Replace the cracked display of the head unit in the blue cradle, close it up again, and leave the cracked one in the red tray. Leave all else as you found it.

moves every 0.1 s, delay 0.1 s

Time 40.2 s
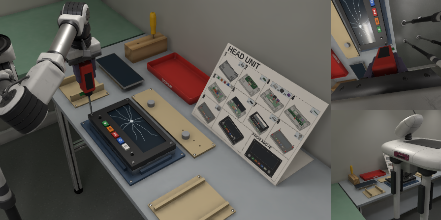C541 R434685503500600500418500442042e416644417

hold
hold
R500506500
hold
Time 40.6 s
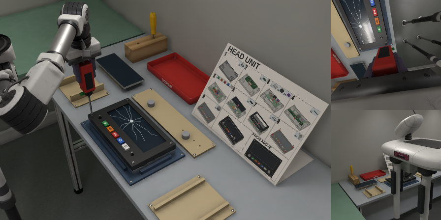C541 R434685503500600500418500442042e415645417

R500507500
hold
hold
hold
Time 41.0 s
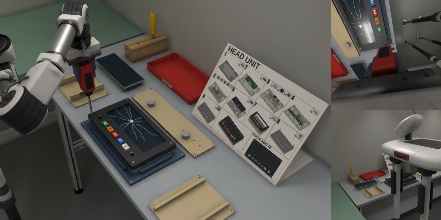C541 R434685503500600500418500442042e415645417

hold
hold
hold
hold
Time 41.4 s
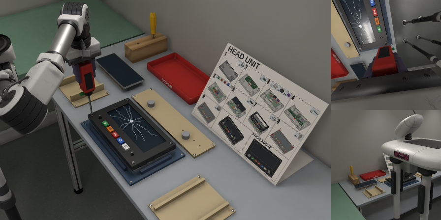C541 R434685503500600500418500442042e415645417

hold
hold
R501499500
R501491499
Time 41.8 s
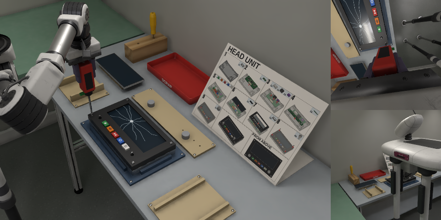C541 R434685503500600500418500442042e415645417

R505486494
R509486487e490498494
R517491477e477493488
R524495468e473498485
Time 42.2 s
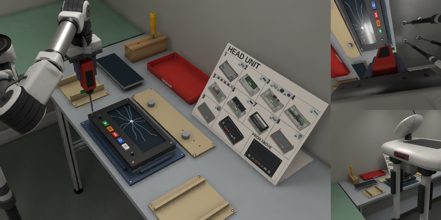C541 R436681500500600501419500442042e411643414

R528497461e470499485
R530499459e472498488
R531499458e476498490
R531499458e478493494
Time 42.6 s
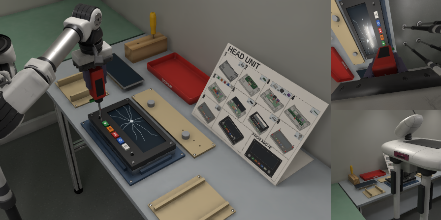C541 R448680483499600501419500442042e400643409

R531499458e482495495
R531499458e490501496
R531499458e497507496
R531499458e499505498
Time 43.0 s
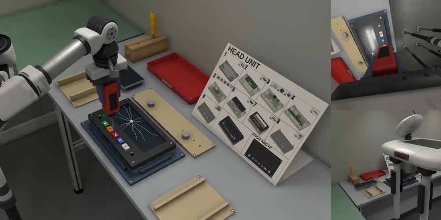C541 R459680468500600501419500442042e395643408

R529500460e496492502
R527500464e498490503
R521502473e501496501
R515506481
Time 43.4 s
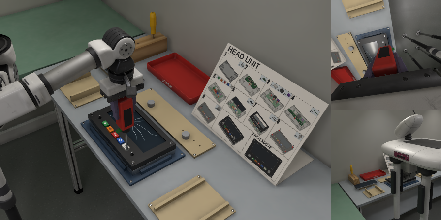C541 R470681451499600501419500442042e394642408

R508505491
hold
R500499500
hold
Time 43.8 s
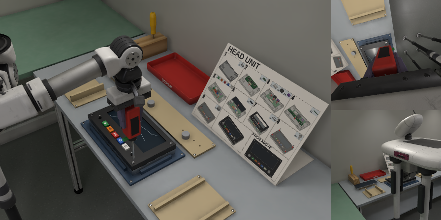C541 R474682446500600500419500442042e395643408

R499500500
R498504501
R497509501
R498511501
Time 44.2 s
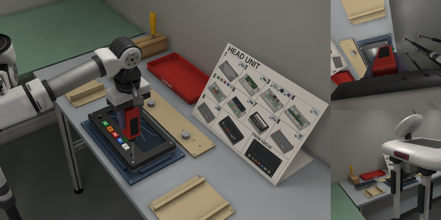C541 R474684446500600500419500442042e395643407

R499511501
R500511500
R500512500
hold
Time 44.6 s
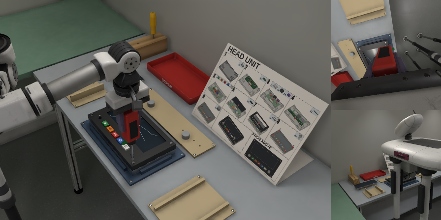C541 R473686446501600500418501442042e394645407

R501510500
R501509500
R500508500
hold
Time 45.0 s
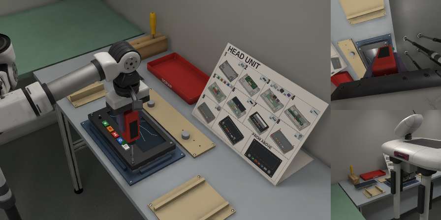C541 R473686446500600500418500442042e394645407

hold
hold
hold
hold
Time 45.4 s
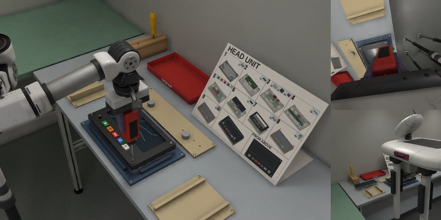C541 R473686446501600500418500442042e394645407

R501508500
hold
hold
R500508500
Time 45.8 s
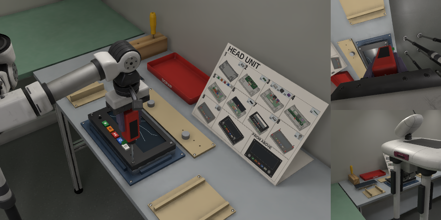C541 R473686446500600500418500442042e394645407

hold
hold
R500508500
hold
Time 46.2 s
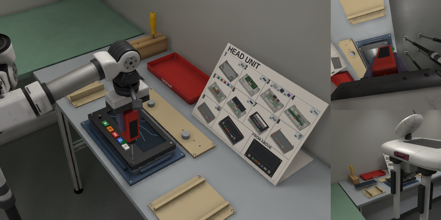C541 R473686446500600500418500442042e394645407

hold
R500508500
hold
hold
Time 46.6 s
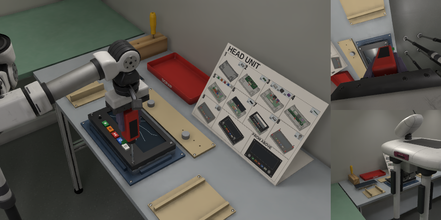C541 R473686446500600500419501442042e394645407

R501508500
hold
hold
hold
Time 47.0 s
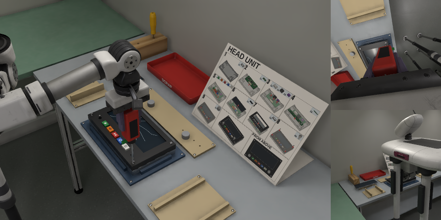C541 R473685446500600500418500442042e394644407

R500508500
hold
hold
R500508501
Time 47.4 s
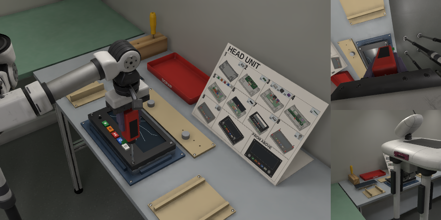C541 R473685446500600500419500442042e394645407

R500507500
hold
hold
hold
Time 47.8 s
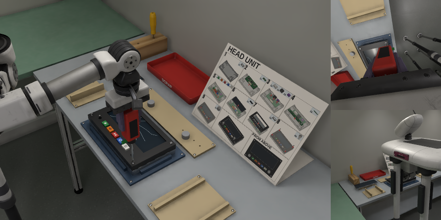C541 R473685446500600500419500442042e394645407

R500508500
hold
hold
hold
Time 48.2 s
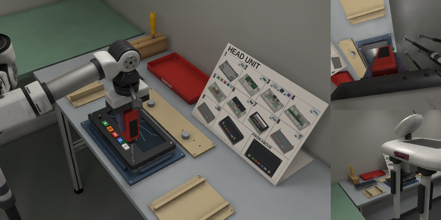C541 R473685446500600500419500442042e394645407

hold
R500499500
R502491501
R507486505
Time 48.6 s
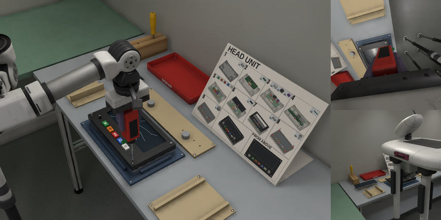C541 R473685446500600500419500442042e394644407

R513485510
R523490517
R533495523
R539498528
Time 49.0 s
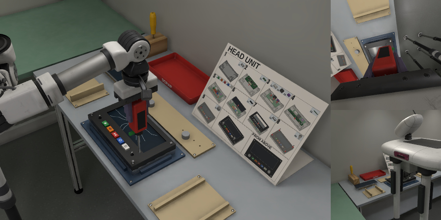C541 R480680451499600501419500442042e401642410

R541499529
R539500528
R536500526
R528503521
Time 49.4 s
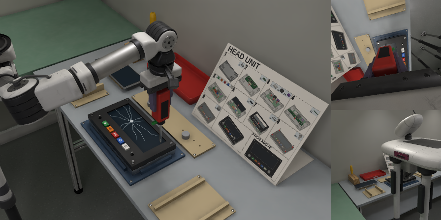C541 R497681463499600500419499442042e418641420

R519506514
R510505506
hold
R500499500
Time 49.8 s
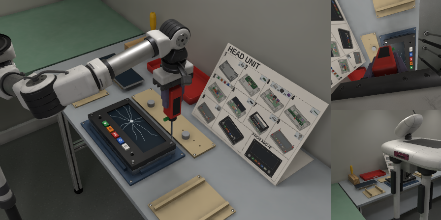C541 R504683468499600500419500442042e426642426

hold
R499500500
R499504500
R498509501
R498511501
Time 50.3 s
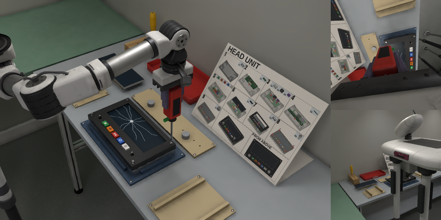C541 R504684468500600500419500442042e426642426

R499511500
R499511500
R499512501501500500500
hold
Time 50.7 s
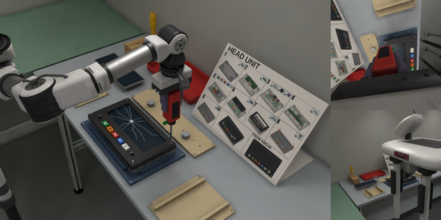C541 R503687468501600500418501442042e426644425

R501511500
R501510501
R501510501
hold
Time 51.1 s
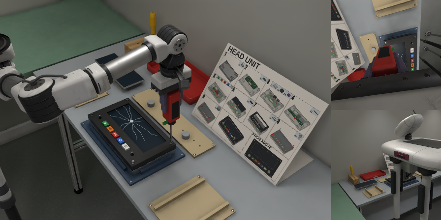C541 R503686468501600500418501442042e426644425

hold
R501510501
hold
R501509501
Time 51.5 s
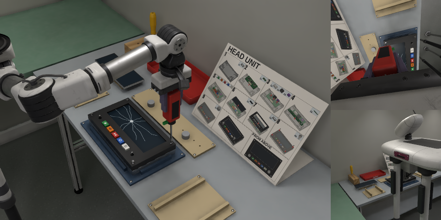C541 R503686468501600500418501442042e426644425

hold
hold
hold
R500509501
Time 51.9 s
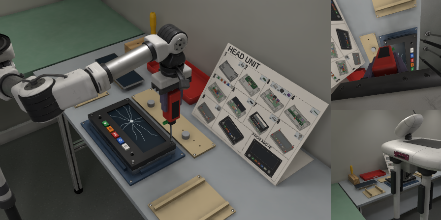C541 R503686468501600500418500442042e426644425

hold
hold
R501509501
hold
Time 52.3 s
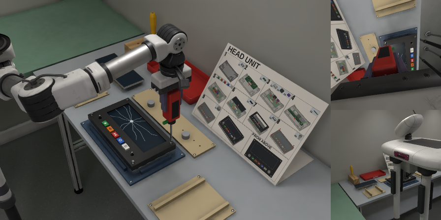C541 R503686468501600500418501442042e426643425

hold
hold
hold
R500509501
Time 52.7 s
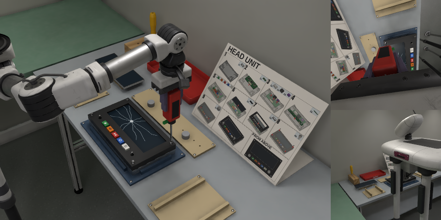C541 R503686468501600500418500442042e426643425

hold
hold
hold
R501509501
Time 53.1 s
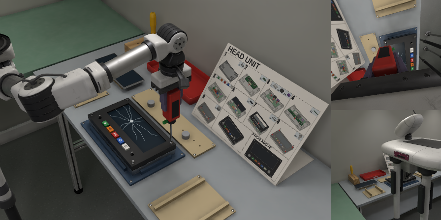C541 R503686468501600500418501442042e426643425

hold
hold
hold
hold
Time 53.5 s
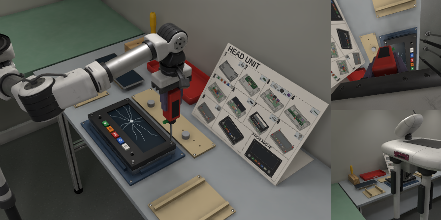C541 R503685468501600500418501442042e426643425

hold
hold
hold
R500509500
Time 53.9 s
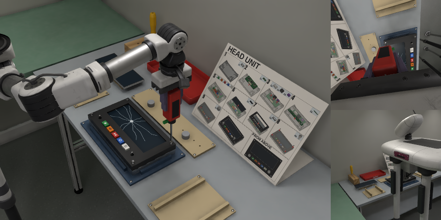C541 R503685468501600500418501442042e426643425

hold
hold
hold
hold
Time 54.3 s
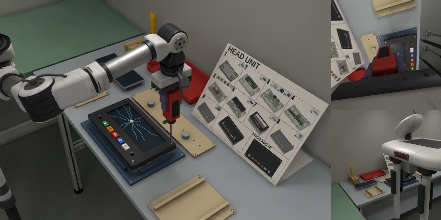C541 R503685468501600500418501442042e426643425

hold
hold
R501501501
R500493502
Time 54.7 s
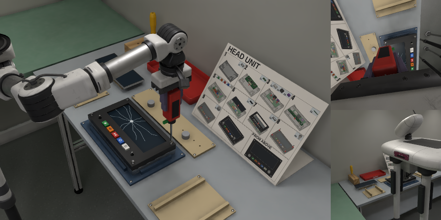C541 R503685468501600500418501442042e426643425

R496488507
R489485514
R482490524
R477495532
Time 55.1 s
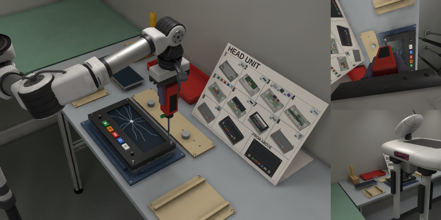C541 R501681472500600501419500442042e425641426

R473498538
R470498540
R469499541
R469500541
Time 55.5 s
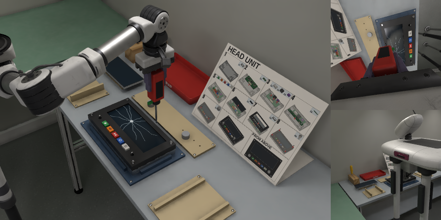C541 R490681487500600500419501442042e425639426

R469500542
R469499542
R469499542
R470499541e512497515
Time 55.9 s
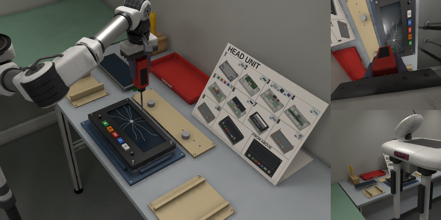C541 R476681507500600500418500442042e428635431

R472500539e517505516
R474501535e516504517
R480504528
R486506519
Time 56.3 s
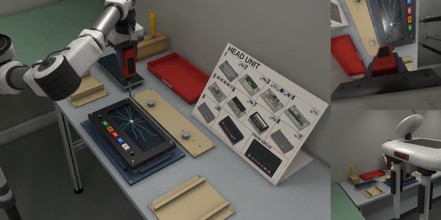C541 R465682522500600500419501442042e434636438

R493505509
hold
R500499500
hold
R500499500
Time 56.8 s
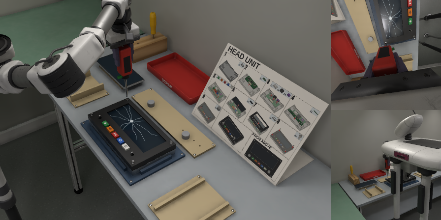C541 R464683524500600501419501442042e435636439

R500503500
R500507500
R500510500
R500511500
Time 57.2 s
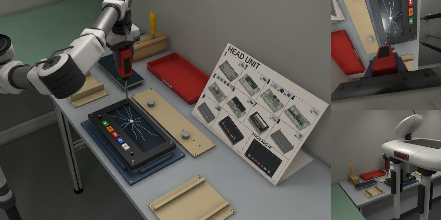C541 R464686524500600501419501442042e435637439

R500511500
R500512500
R500511500
R501510500
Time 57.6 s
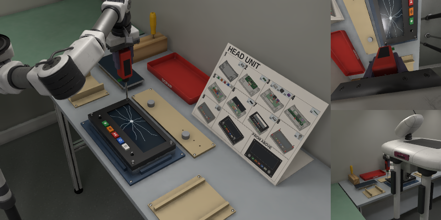C541 R463686524501600501418501442042e436637439

R501509500
R500508500
hold
hold
